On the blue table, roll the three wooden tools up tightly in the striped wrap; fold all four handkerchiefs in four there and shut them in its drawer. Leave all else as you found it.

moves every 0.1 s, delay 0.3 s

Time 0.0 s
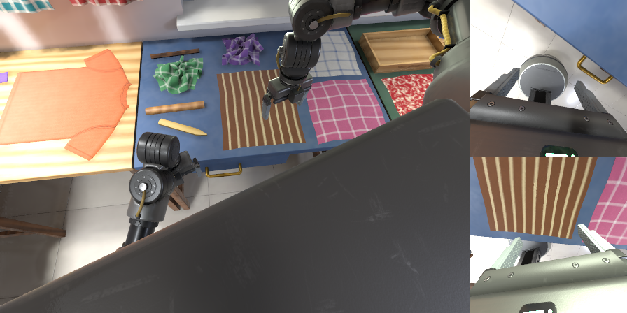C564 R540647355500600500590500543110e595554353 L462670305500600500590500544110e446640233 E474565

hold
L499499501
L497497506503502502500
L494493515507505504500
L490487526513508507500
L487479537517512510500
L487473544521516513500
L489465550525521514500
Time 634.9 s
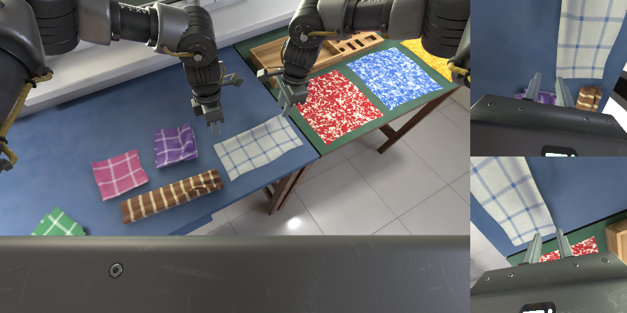C561 R541645363496600500475499597029e587547329 L489645348506600495525493403029e435546331 E500562

R505497478502520501500 L507497504499521499500
R503498479502520501503 L507498504499520499503
R502499479502520502500 L508499504499520498500
R500500480502521503500 L509500504500520497500
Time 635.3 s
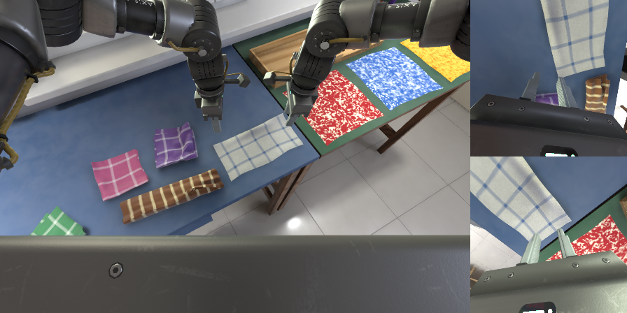C561 R544643354494600505504495600034e597548326 L491643350506599492496492400034e439543331 E500562

R498501480501520504500 L511500505500521497500
R495501481501520504505 L512500504501520497505
R493502480501520505500 L514501504501520497500
R491503480501520505503 L515502504501520497503
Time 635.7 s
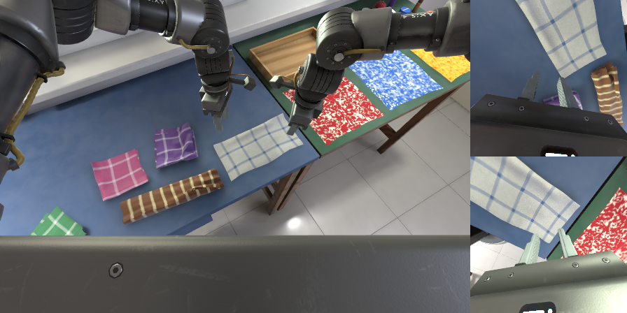C561 R545642346494599510532492595037e603550325 L495643351506599489468492405037e444542330 E500562

R490503480501520505500 L516503504501520497500
R489503481501520505503 L517503503501520497503
R488504480501520504500 L516503503501520497500e519506496
R487505481501519504504 L517504502500519497504e518510497
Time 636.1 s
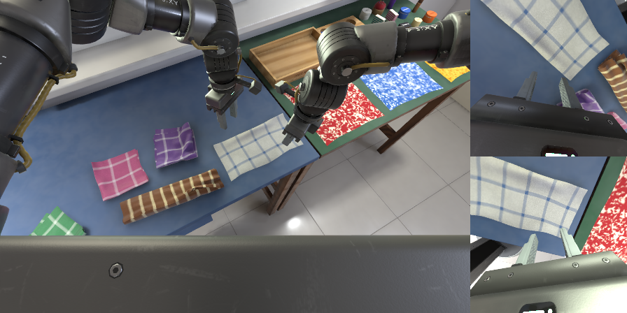C561 R543643338491599514557494582045e605553324 L500643353507599488443494418045e451542330 E500562

R487506483501517504500 L517505502500517498500e519511498
R487507488500514503500 L516506501501514498500e516512498
R488509493500510502500 L514507498501510499500e513512497
R488509498500507502504 L512508497501506499504
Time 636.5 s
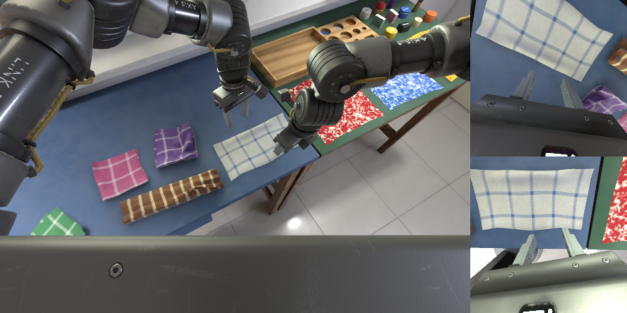C561 R538644331490598518577496564052e602556325 L506644354508599487423497437052e458544329 E500562

R489512500499505501500 L510511495500505499500
R489512502499504501500 L509511495500504499500
R490512503500503501500 L509511494500503500500
R491511503500503501504 L508509495501503500504
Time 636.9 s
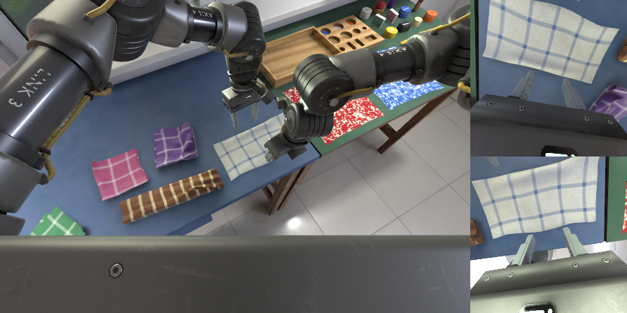C561 R533647327489597520586499551056e596559326 L512647354507599486414499449056e464548327 E500562

R492509502 L507508496e504512497
R495506502500501500500 L504506497
hold
L500501500500501500500
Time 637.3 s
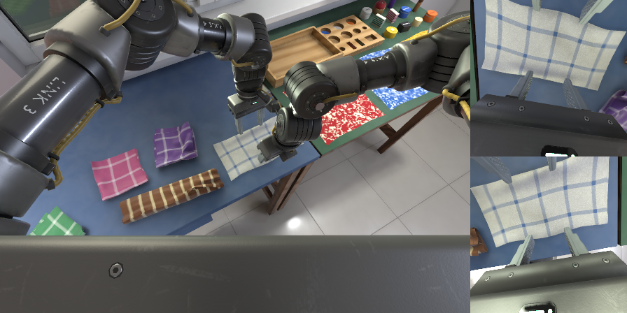C561 R529652328489597520589501546060e593564327 L516651352507599486412500453060e468551326 E500562

hold
hold
R499502500 L500502500
R499504501 L500505500
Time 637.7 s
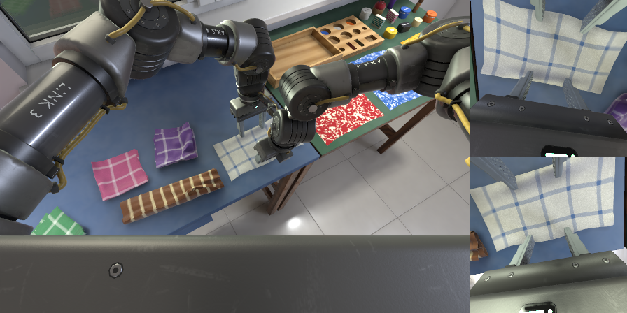C561 R528654329489597520589501546060e591565327 L517653351507599486411500455060e468554326 E500562

R499506501 L500508500
R499506501 L500509501
R499507500e498502500 L500508500
R500506500 L500507500
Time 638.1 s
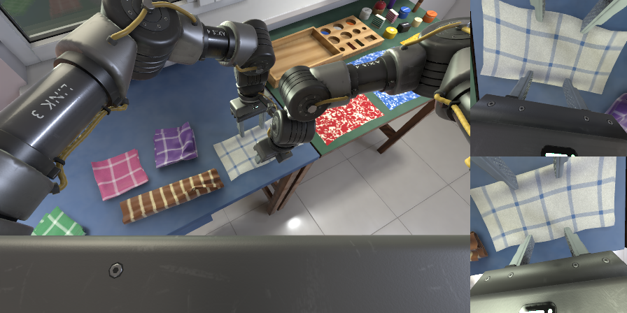C561 R528655329489597520589501546060e591566327 L517654351507599486411500455060e469555326 E500562

R500505500 L499506500e500508499
R500505500 L500505500e499509498
L500504500
hold
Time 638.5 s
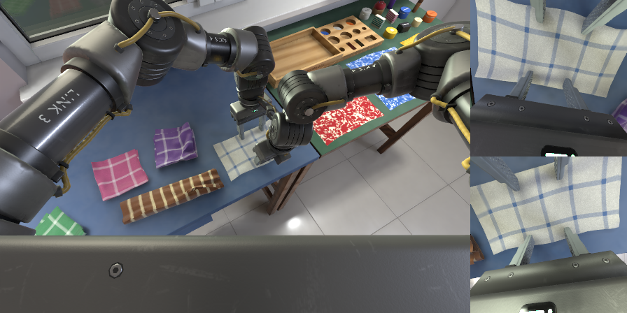C561 R527657329489597520589501546060e591567327 L517657351507599486411500455060e470558325 E500562

R500505500500500500495 L500504500500500499495
hold
hold
hold
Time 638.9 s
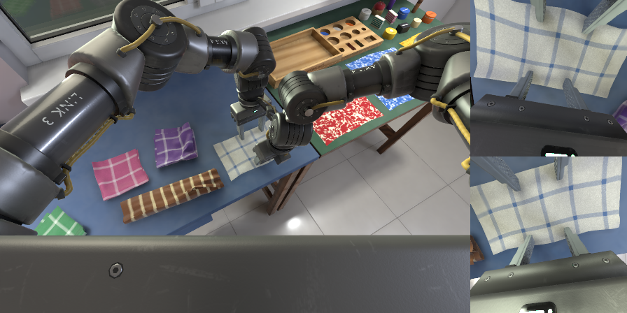C561 R528658330489597520589501546060e591568327 L517658352507599486411500455060e470560326 E500562

R501505500499500500496 L500504501500500500496
hold
R501505500499500499495 L500504501500500499495
hold
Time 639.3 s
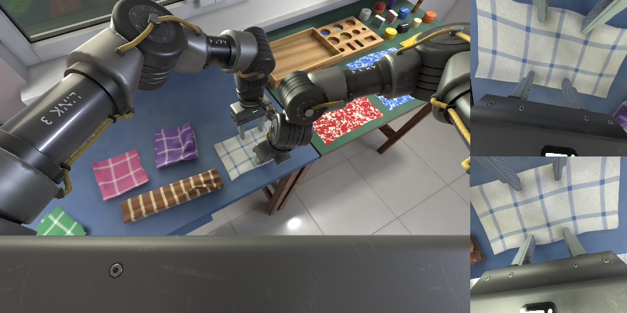C561 R527658330489597521589501546055e591568327 L517658352507599487411500455056e470559326 E500562

R501505500500500500496 L500504500499500499496
R501505500
R502505500500500500495 L501504501500500500496
hold
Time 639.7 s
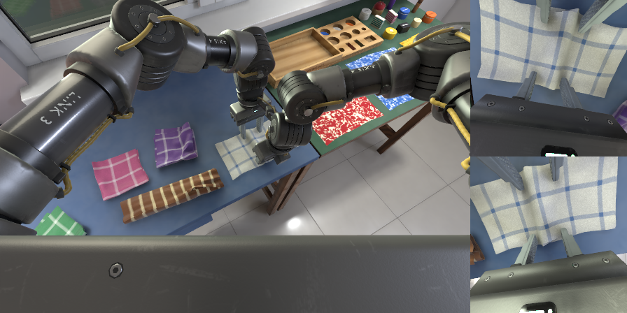C561 R527658330489597520589501546047e590568327 L517658352507599487411501455047e469559326 E500562

R501505500499500499496 L500504500500500500495
hold
R501505500500500500495 L500504500500500499496
R501505500500500500500
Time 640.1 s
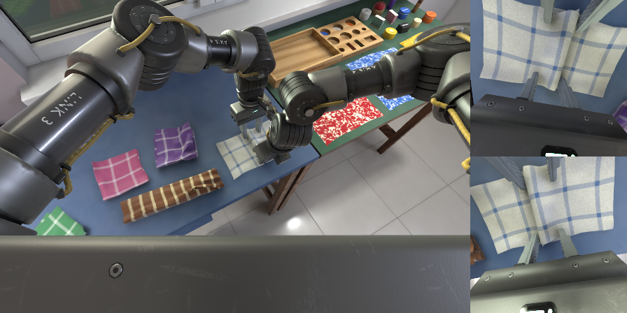C561 R527658330489597520589501545039e591568327 L517658352507599487411500455040e470559326 E500562

R501505500500500499496 L500503501500500500496
hold
R502504501499500500495 L501503501499500500495
R502504501499500500500
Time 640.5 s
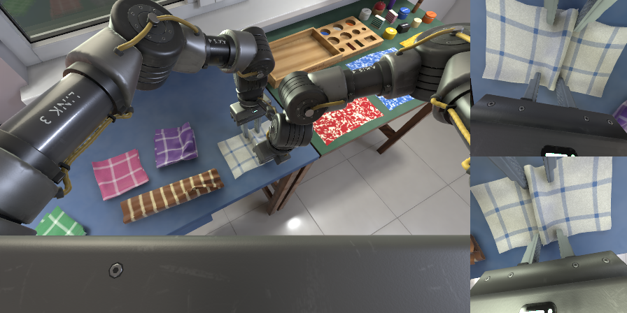C561 R527658330488597520589501545031e591568327 L517658352508599487411501455032e469559326 E500562

hold
L500503500
R501504500500500499497 L500503500500500499496
hold
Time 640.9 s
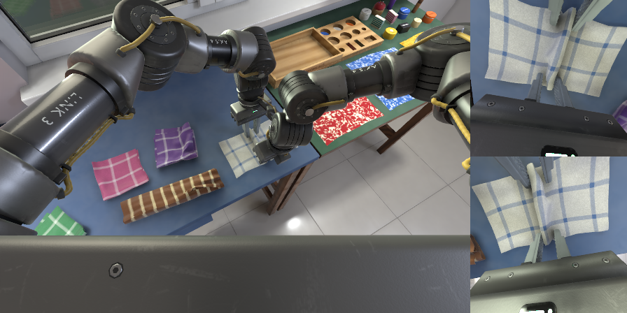C561 R527657330488597520589501545023e591568327 L517658352507599486411500455023e470560325 E500562

L500503500500500500500
hold
R502504500500500500495 L500503500500500500496
hold
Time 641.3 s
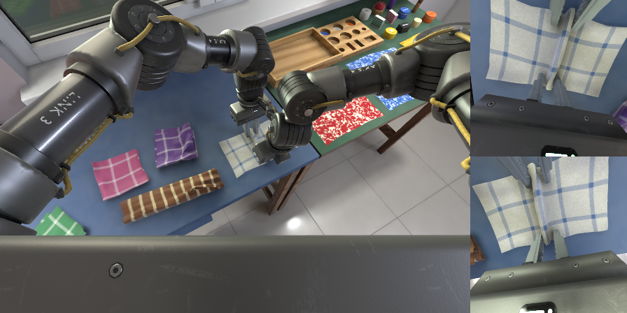C561 R527658330489597520589501545020e591568327 L517658352508599486411501455020e469559326 E500562

hold
hold
R501504500500500499496 L500503501500500500495
hold
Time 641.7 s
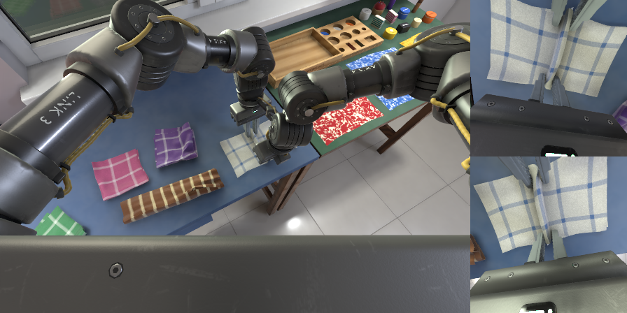C561 R527657330489597520589501545016e591568327 L517658352508599487411501455016e469559326 E500562

hold
hold
R502504500499500500494 L500503500500500500494
R502504500499500500494 L500503500500500500494
